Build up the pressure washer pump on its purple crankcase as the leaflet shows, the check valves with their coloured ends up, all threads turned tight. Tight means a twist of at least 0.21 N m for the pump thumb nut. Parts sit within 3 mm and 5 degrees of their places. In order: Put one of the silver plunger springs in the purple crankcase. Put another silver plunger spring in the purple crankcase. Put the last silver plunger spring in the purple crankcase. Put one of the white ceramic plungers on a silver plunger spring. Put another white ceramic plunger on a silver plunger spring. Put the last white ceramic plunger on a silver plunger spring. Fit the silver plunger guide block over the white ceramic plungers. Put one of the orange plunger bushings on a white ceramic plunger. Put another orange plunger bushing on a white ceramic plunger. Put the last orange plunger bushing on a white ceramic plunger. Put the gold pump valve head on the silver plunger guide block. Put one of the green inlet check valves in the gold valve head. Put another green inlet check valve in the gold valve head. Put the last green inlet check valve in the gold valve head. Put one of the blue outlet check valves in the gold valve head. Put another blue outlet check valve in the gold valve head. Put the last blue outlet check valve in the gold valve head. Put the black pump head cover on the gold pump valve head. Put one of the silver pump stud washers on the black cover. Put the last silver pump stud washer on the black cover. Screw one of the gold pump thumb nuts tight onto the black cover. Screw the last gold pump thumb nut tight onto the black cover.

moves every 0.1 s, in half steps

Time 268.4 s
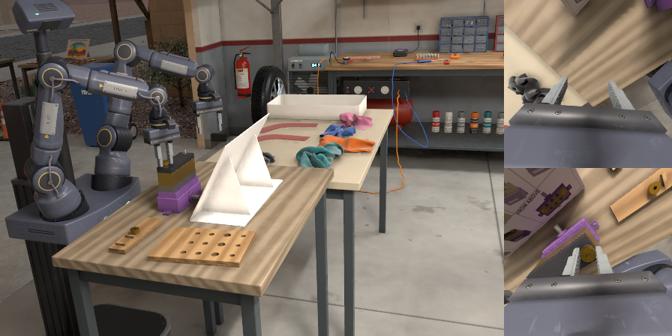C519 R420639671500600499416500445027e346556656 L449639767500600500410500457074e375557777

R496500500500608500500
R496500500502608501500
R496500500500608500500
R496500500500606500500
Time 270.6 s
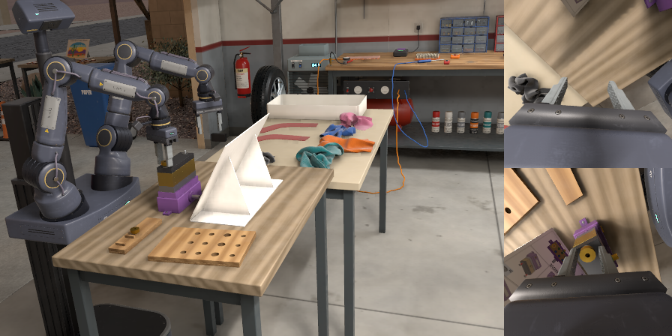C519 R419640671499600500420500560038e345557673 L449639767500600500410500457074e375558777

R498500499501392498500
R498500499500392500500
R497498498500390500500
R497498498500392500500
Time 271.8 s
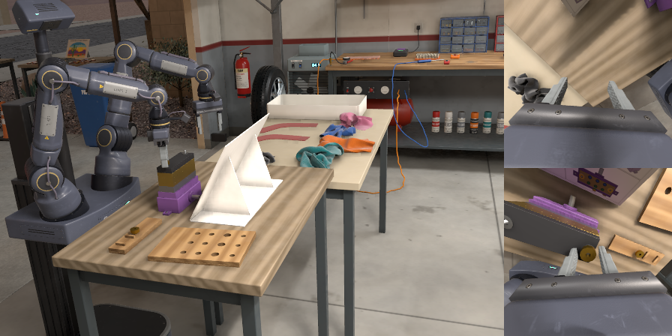C519 R419639671500600500521500402038e347557652 L449639767500600499410500457074e375558777

R497500498500392500500
R498500499500394500500
R497498501500392500500
R498498499500392500500
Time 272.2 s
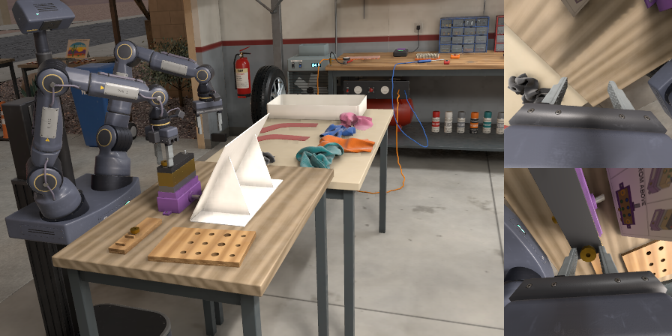C519 R419639671500600500585500448038e348558647 L449639767500600500410500457074e375558777

R497498498500394500500e503504488
R497500498500392500500
R496500500500392500500
R497500498500394500500
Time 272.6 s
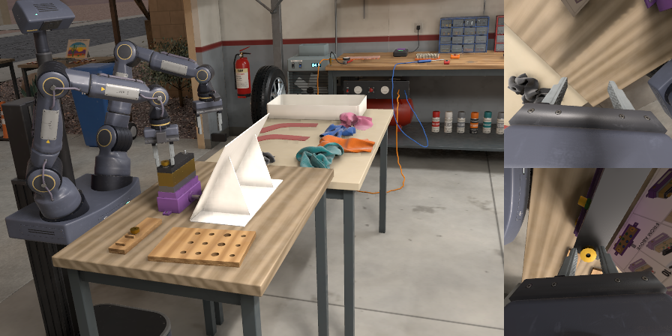C519 R419640671500600500597500526038e349559644 L449639767500600500410500457074e375558777

R498498499500390500500
R498498499500392500500
R497498501500394500500
R497500498500394500500
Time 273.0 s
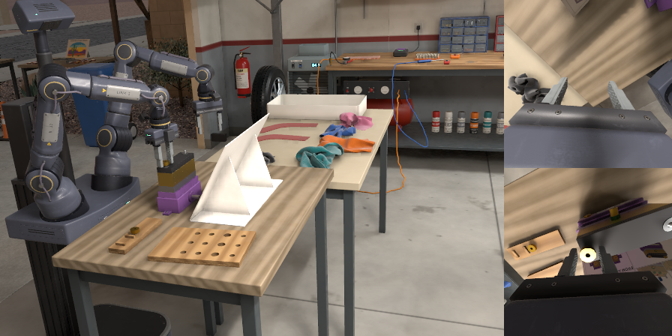C519 R420639671500600500548500588038e351560639 L449639767500600500410500457074e375558777

R497500498502392501500
R497500498502392501500
R497498501501398498481
R498498499501432498500e501500494
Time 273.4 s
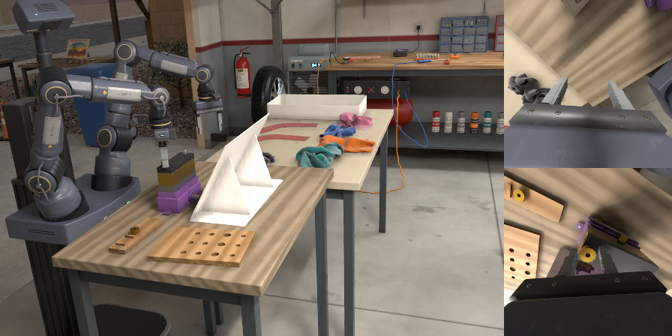C519 R419640671500600500475500597038e352562635 L449639767500600500410500457074e375558777

R497498498500466500500
R496498500500488500500
hold
hold
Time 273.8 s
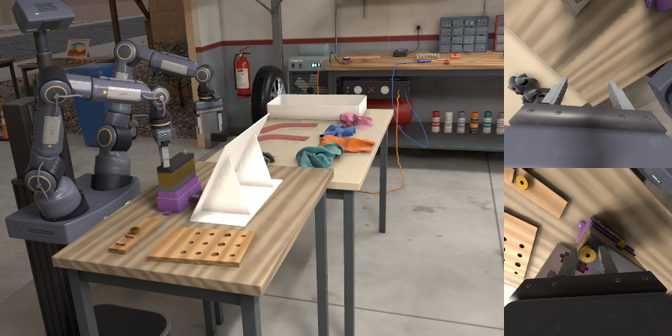C519 R419639671500600500467500594033e352562635 L449639767500600500410500457074e375557777

R498500499
hold
hold
R498500499500544500500
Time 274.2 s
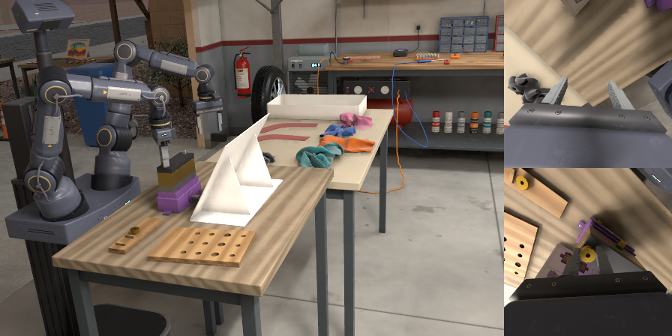C519 R419639671500600500471500596028e352562635 L449639767500600500410500457074e375557777

R498500499500590500500
R498500499500606500500
R498500499500610500500
R498500499500608500500
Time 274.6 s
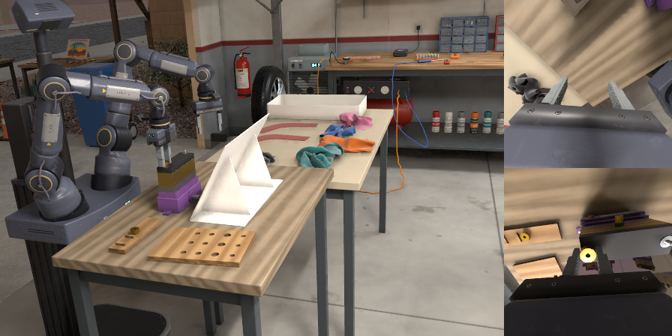C519 R419639671500600500548500588028e351560638 L449639767500600500410500457074e375557777

R498500499500608500500
R498500499500606500500
R497500498500608500500
R497500498500608500500
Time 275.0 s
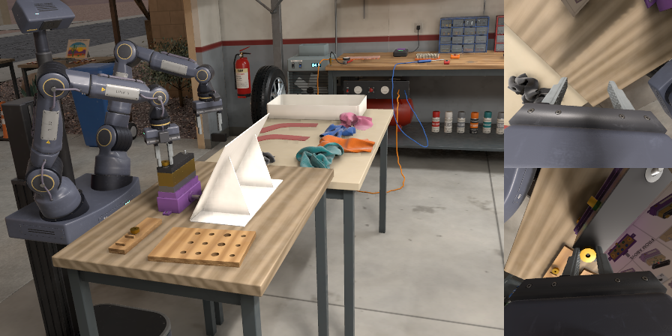C519 R420640671500600500596500527028e350559642 L449639767500600500410500457074e375557777

R497500498500610500500
R497500498500608500500
R497500498500606500500e494494526
R497500498500610500500
